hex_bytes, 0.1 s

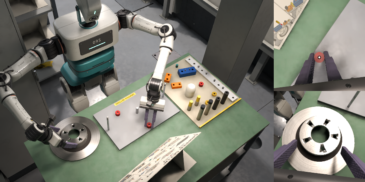R -321 1337 718, 33 87 38, 76 0 -65, 124. L 115 1379 831, -6 94 -34, -98 0 19, 26. Base. Camera 1414, 3 79 61, 100 -3 0

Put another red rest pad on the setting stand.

800800800800800800070800800800800800800FFB800800800
